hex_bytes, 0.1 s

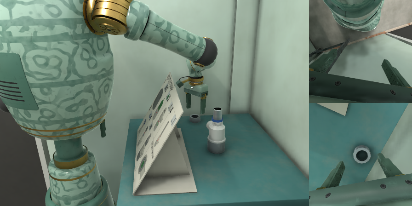R 170 473 1124, -1 100 -1, -59 0 80, 80. L -303 541 1061, 0 100 0, -86 1 50, 110. Base. Camera 537, -2 36 93, 100 4 0

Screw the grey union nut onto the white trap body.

80181380C8168017DF450800800800800800800000800800800
